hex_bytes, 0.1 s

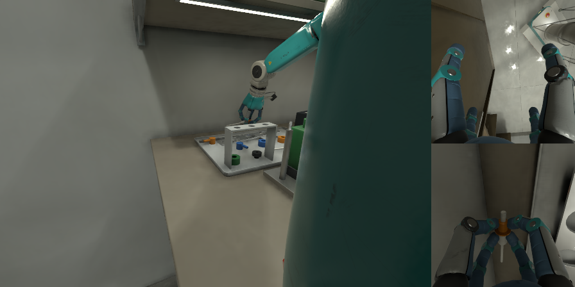R 138 170 736, -13 91 38, -43 30 -85, 17, tips 0 -16 122, 16 0 122, 0 15 122, -17 0 123. L -445 -57 -293, 0 100 0, 51 0 86, 126, tips 0 73 123, 73 0 123, 0 -73 123, -73 0 123. Base. Head -60 20. Camera 221, 0 35 94, 100 0 0

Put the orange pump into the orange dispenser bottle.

7FA8DB7848287BE810FBC800800800800800800800800800800800800800800800800800800000800800800800800800800800800800800800800800800800800
